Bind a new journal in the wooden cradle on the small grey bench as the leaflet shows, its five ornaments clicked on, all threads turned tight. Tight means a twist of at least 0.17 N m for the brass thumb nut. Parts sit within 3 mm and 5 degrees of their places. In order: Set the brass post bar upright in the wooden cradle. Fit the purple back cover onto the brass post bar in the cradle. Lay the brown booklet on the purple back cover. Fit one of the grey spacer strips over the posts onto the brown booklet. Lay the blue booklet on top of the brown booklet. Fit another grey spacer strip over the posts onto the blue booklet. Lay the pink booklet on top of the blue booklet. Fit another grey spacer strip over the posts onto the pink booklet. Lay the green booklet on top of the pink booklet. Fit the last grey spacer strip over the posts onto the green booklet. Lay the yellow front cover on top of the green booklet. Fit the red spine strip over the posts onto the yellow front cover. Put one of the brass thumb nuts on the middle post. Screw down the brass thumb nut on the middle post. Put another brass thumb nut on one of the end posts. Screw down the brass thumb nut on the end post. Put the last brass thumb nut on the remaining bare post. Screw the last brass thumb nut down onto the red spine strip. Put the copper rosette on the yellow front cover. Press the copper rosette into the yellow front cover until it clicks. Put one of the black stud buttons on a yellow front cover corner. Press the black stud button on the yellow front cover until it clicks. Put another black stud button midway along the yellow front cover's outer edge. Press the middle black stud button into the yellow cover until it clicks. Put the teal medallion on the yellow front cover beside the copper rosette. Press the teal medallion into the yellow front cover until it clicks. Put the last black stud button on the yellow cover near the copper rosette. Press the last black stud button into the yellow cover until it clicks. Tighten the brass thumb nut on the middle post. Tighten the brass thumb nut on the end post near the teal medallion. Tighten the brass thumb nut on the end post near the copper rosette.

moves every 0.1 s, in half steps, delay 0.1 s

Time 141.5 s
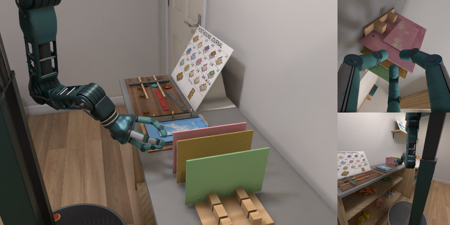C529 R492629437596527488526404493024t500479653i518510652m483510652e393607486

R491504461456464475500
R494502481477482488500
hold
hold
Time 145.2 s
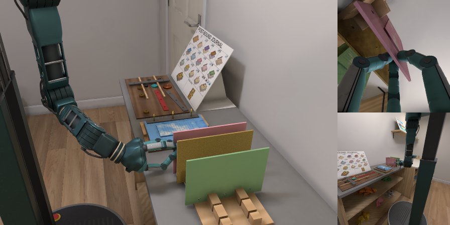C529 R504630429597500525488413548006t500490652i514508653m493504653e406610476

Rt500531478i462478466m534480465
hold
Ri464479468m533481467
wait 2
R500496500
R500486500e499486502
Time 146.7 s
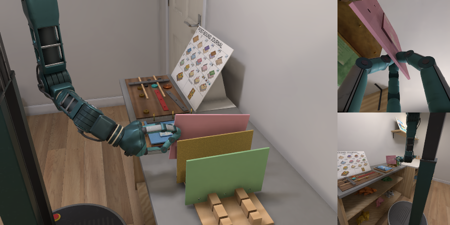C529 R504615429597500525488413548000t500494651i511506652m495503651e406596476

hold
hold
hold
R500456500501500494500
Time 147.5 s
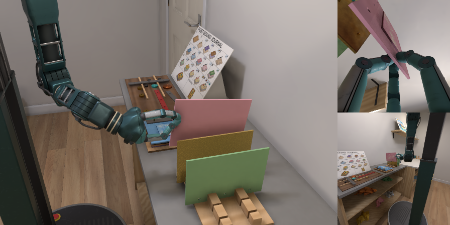C529 R504601429597495524484413547000t500495651i511506652m495503651e406595476

R491446522523500494500
R482494545543498500500
R473538565560498506500
R466566579573498511500
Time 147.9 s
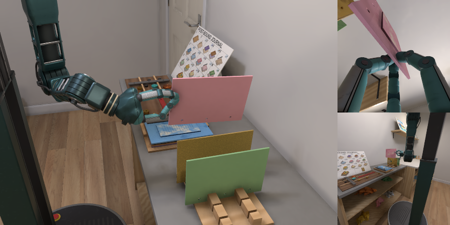C529 R501591435597488522482405526000t500495651i511506652m495503651e403594481

R463576585577498512500
R462582586580498514500
R462582586580498514500
R462580584579500516500
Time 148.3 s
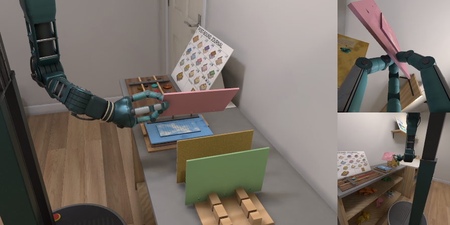C529 R494605450598487516491403478000t500495651i511506652m495503651e396592489

R462576584579498518500
R462574584577498517500
R463570577571498516500
R470560559554500512500
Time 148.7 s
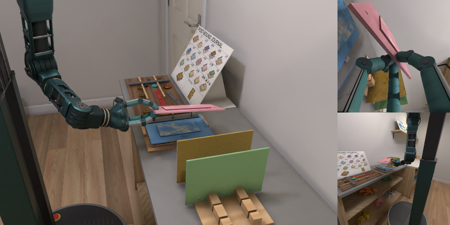C529 R486621468599491510501430429000t500495651i511506652m495503651e388589495

R480546539536498509500
R492526520518498505500
Ri464479467
hold
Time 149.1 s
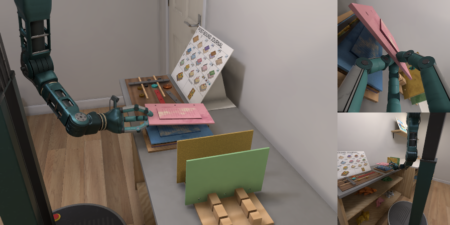C529 R482632477600496508506453412000t500495651i511506652m495503651e386589494

hold
hold
hold
hold
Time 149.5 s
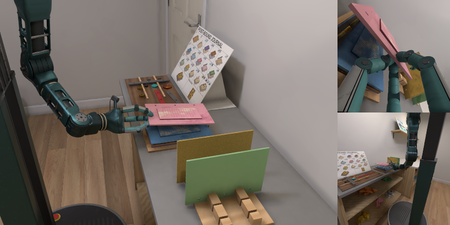C529 R482632477600496509506453412000t500495651i511506652m495503651e386589494

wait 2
R501502498502496501500
R500504496502492501500
R498506495502490501500
R497506496
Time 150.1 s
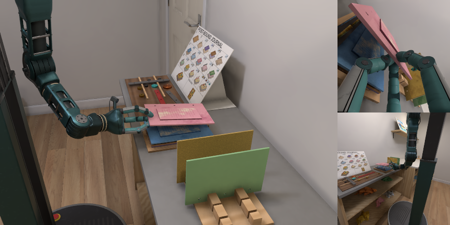C529 R482633476599497513510454412000t500495651i511506652m495503651e389590494

R499506497501496498500
R500506500
R500506500
R500506500
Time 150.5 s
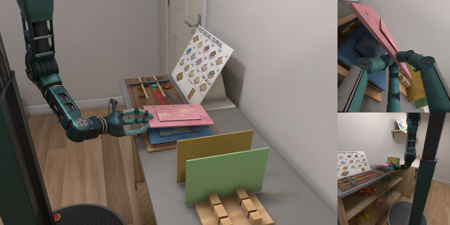C529 R482634476599497515512454412000t500495651i511506652m495503651e390590493

R500508500
R500508500
R500510500500500500500
R500510500
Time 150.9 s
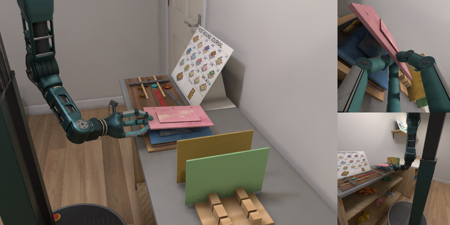C529 R482635476599497515512454412000t500495651i511506652m495503651e391591492

R500512500
R500514500
R500514500
R500514500
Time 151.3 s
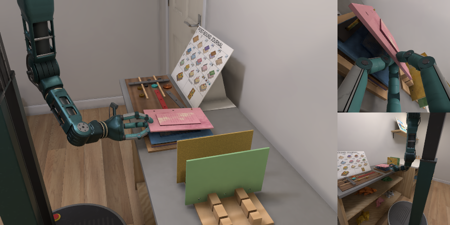C529 R482638476599497515512454412000t500495651i511506652m495503651e392591491

hold
hold
R500500500
hold
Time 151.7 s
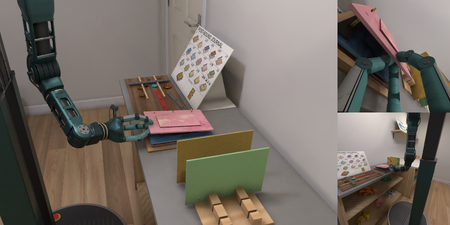C529 R482640476599497515512454412000t500495651i511506652m495503651e393592490

R500500500499500502500
R500504500496498512500
R500510500493496523500
R498512499489494530500
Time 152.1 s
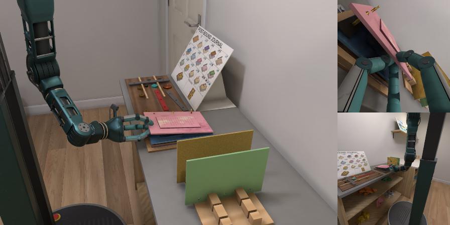C529 R482641476599506516517453413000t500495651i511506652m495503651e391591491

R498512499488494528500
R498508499493498519500
R500504500
hold
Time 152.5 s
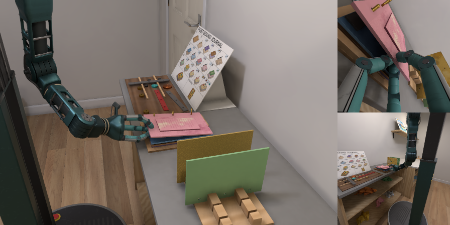C529 R481643476596520518525451416000t500495651i511506652m495503651e389591491

hold
Rt500522485i471484478m526485477
Rt500508496i489494494m510494494
Rt500499500i500500501m499500500
Rt500499500i501500500
Rt500499499i501500499m499501499
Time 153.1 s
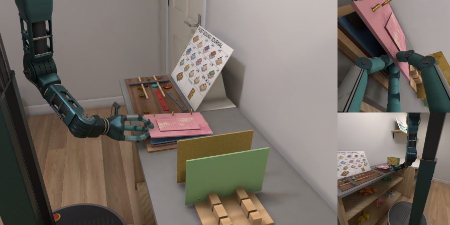C529 R481643476596520517525451416002t500493652i512507652m494504652e389591491

Rt500499499i501500499m499501499
Rt500493499i504502499m494503499
Rt500490500i506503499m492505500
Rt500490501i505503500m491505501
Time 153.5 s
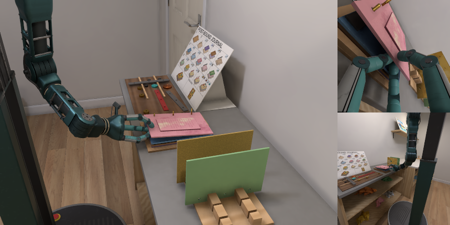C529 R481643476596520517525451416008t500490651i514508652m491505651e389591491

Rt500496501i502501501m492504501
R500500500499498502500m496502501
R499498497496492512500t500502499i497498499m502499499
R496498495495486522500t500509496i489494494m511494495
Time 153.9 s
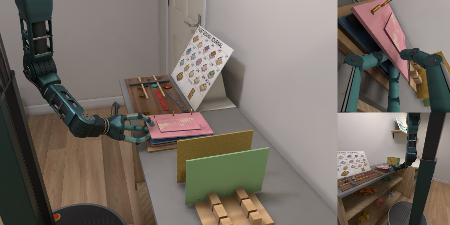C529 R481643476596520518526451417022t500481652i518511652m484509651e389591491

R494498495494486524500t500513494i483490490m518490491
R489500495495488518500t500506498i493496496m509495496
R482502495497492510500t500500501i497499500m503498500
R475502492499498506500i498499500m501499500
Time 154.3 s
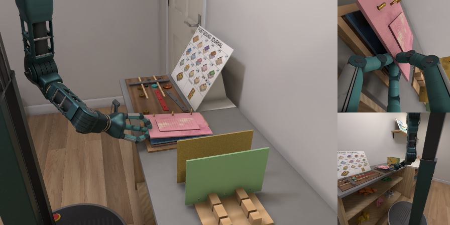C529 R480643476590535525540453421005t500490648i512507649m492505648e391591490

R469502491
R471500492500500500500t500493503i505503503m491505504
R480500494m491505504
Ri505503503m493504503
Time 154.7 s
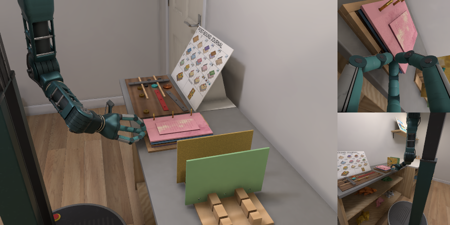C529 R474644474589537526542454422007t500488650i511506650m491505649e392591493

hold
hold
R487496504500498513500t500494500i505503500m495503500
R478488511498496530500t500489500i509505500m490506500
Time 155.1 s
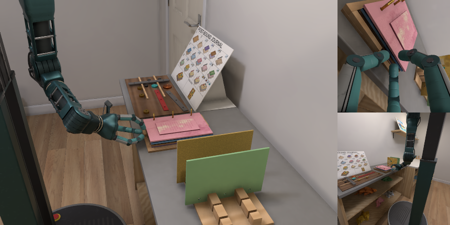C529 R473644474589537526542454422019t500482653i516509652m485509652e393591494

R493472523497496546500t500489500i510506500m490506500
R515460537498496557500i507504500
R537452555498500553500
R551448571499502542500
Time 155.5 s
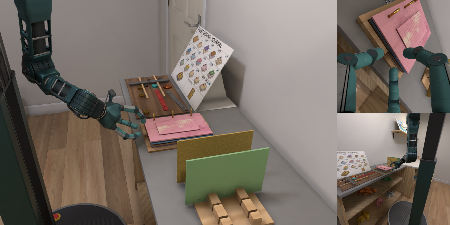C529 R471639478573562528557467424041t500471653i525514652m475514652e387591489

R559450591498502535500
R560456607495502531500
R558466620493502528500
R552476626492502525500
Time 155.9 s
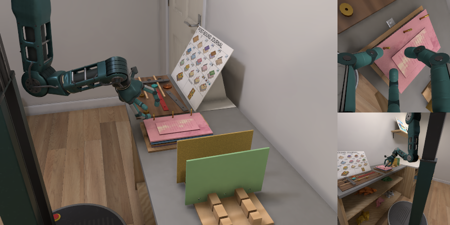C529 R482630496554581524562481424044t500470653i526515652m474515652e398594473

R549482628489500526500
R548486630486498527500
R551492629485496528500
R553496628484492532500
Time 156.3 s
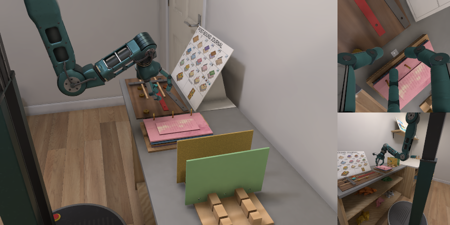C529 R492626522538591516565486425044t500470653i526515652m474515652e423594478

R549498606484488532500
R540498572487486529500
R532500548490488524500
R529500540491488522500
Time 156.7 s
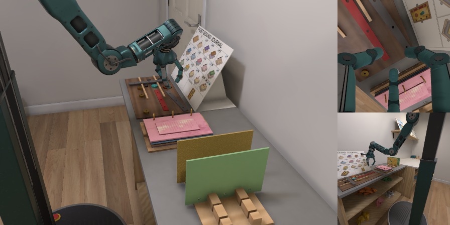C529 R501626543517598506573492432044t500470653i526515652m474515652e448582495

R529500540491486522500
R523498530493490519500
R511500517
R501502503
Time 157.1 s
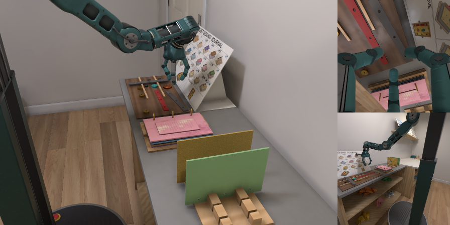C529 R506625551501600500579499438044t500470653i526515652m474515652e463567505

hold
hold
R500504500
R502520501e500516500
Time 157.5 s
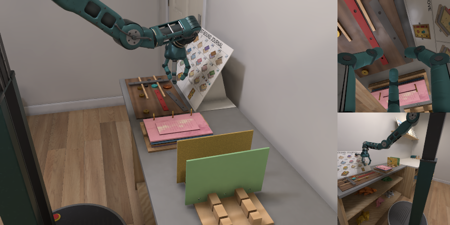C529 R506625551500600500579500439044t500470653i526515652m474515652e464566506

R502536501e500534500
R498548499e500546500
R500550500e500542500
R498548499e500540500
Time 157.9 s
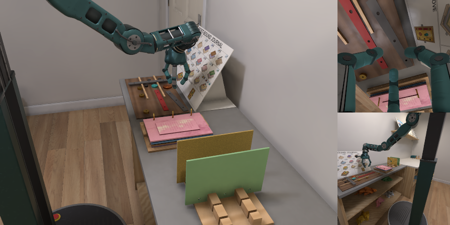C529 R506632552500600500579500439044t500470653i526515652m474515652e464571506

R500536500e500538500
R500520500e500534500
Re500518500
hold
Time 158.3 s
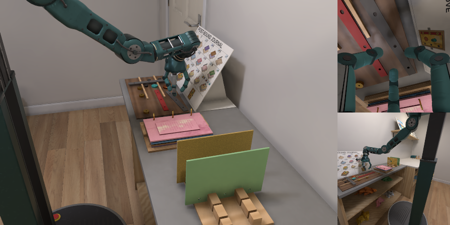C529 R506640551500600500579500439044t500470653i526515652m474515652e464579506

hold
hold
R499518502
R500536504
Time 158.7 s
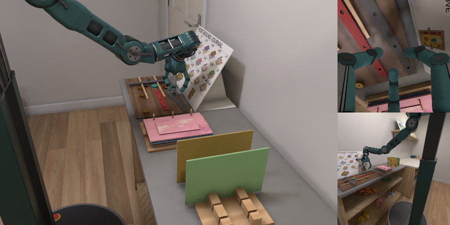C529 R506640551500600500579500439044t500470653i526515652m474515652e464579506

R500542504
R501538503
R499530502
R499522502
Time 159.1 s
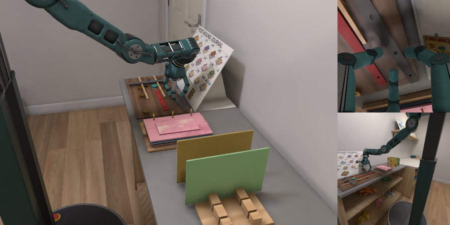C529 R506647552500600500579500439044t500470653i526515652m474515652e465578507

R500512500
hold
hold
hold
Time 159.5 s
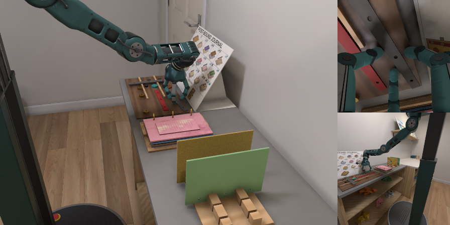C529 R506650552500600500579500439044t500470653i526515652m474515652e466577507

hold
R500502500
R500504500
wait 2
Rt500503500i498499500m502499500
Rt500508500i493496500m507496500
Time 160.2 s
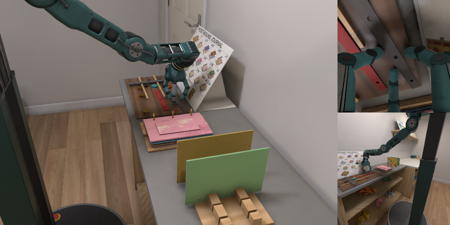C529 R506650552500600500579500439044t500470653i526515652m474515652e466577507

Rt500512500i490494500m510494500
Rt500513499i490494500m510494500
Rt500504498i497498499m502499499
Rt500506497i494496497m506497497
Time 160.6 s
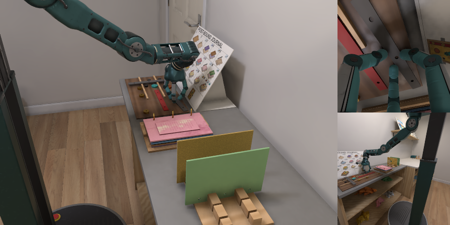C529 R506650553500600501579500439024t500480653i518510653m482510653e466577508

hold
hold
hold
R500500500
R500498500
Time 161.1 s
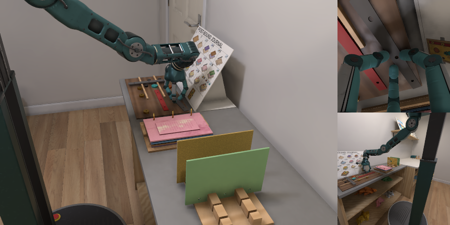C529 R506650552500600500579500439022t500482651i518510652m483510652e466577507

Ri495497498m505497498
Rt500499500i497498499m502499499
R500498500
hold
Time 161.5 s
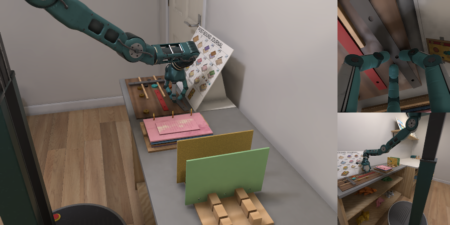C529 R506650552500600500579500438020t500483651i517510652m484509651e465577507

Rt500501500m503498499
R500496500i496498498
R500488500
R501478498
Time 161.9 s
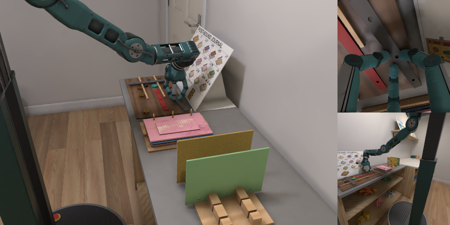C529 R506649552500600500579500439020t500483651i517510652m484509651e465577507

R501466494500510500500
R499456484498524499500
R499456463497546501500
R498458447497568501500i495497498
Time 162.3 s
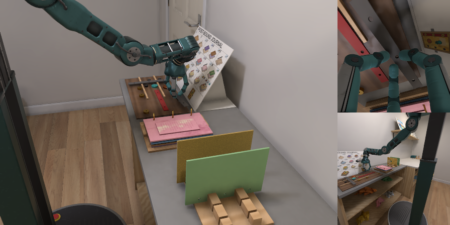C529 R506643551501600500574499433020t500483651i517510652m484509651e463581505

R495466435497584501500t500502499m504498498
R494472429498590499500
R491476426498592499500
R489476425498594499500i494497497
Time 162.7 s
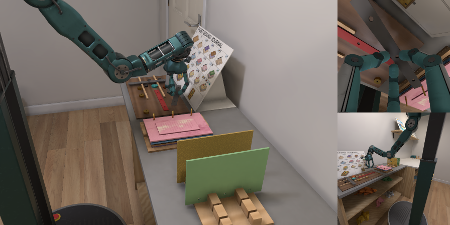C529 R505635538500600498528498404020t500483651i517510652m485509651e453593494

R487478419499594497500
R487482415499594497500
R489490407499592497500
R491496408500586496500
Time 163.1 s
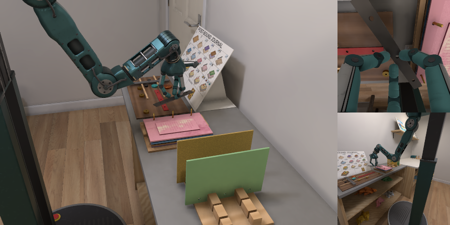C529 R503631522500600498462498408019t500484650i517510652m485509651e441602485

R493500440499556497500
R498500479498522499500
hold
hold
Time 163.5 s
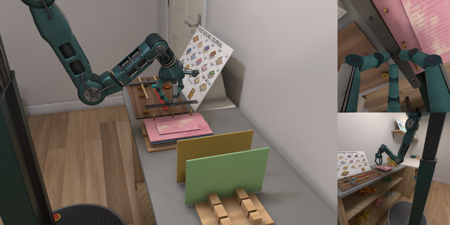C529 R502630509501600499428500431019t500484650i517510652m485509651e434605480

hold
hold
R500504487501502498500
R502508474
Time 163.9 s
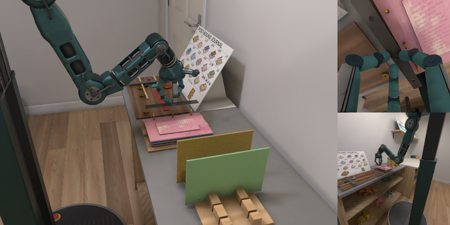C529 R502630509501600498428499431019t500484650i517510652m485509651e434605480

R503512472502502496500
R503512481
R501512489
R500512496
